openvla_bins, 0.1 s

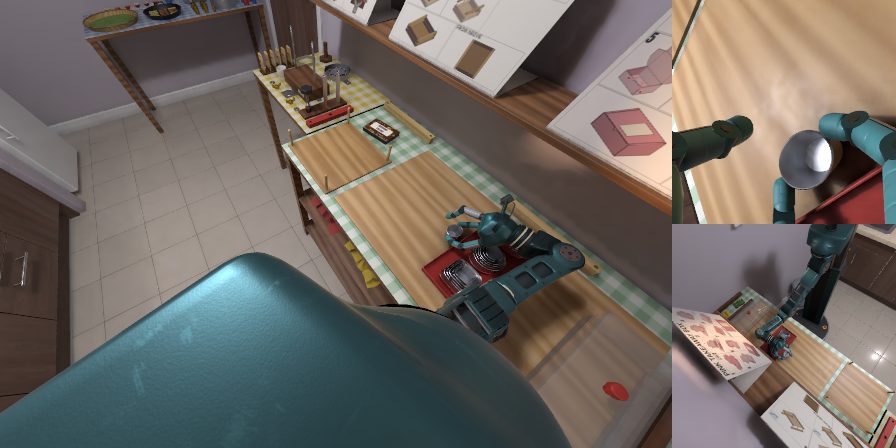R 365 7 691, -48 -8 88, 48 81 33, 59, tips 0 -35 152, 33 19 152, -34 20 153. Base. Head 49 59. Camera 651, 0 -52 -85

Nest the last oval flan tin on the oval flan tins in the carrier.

128 128 127 128 128 128 66 128 131 127 124 126 127 131 126 127 128 128 128 128 128
